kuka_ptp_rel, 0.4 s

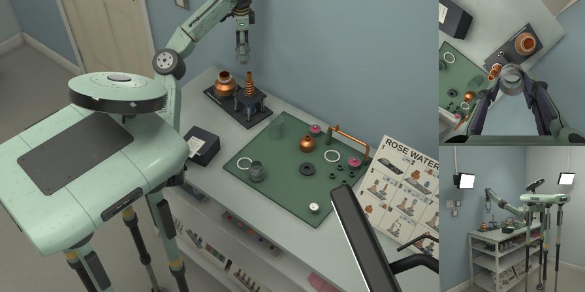R joints -52 117 77 55 -107 -115 33, 770 210 303, 0 -1 -100, 67 74 0, 45. Torso joints 597. Base. Camera -257 -909 1442, 41 53 -75, 74 -67 -7

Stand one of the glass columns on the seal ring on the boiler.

PTP_REL {A1 -6.03, A2 -3.85, A3 1.60, A4 -0.23, A5 2.96, A6 3.08, A7 8.11}
GRIP(36.2)
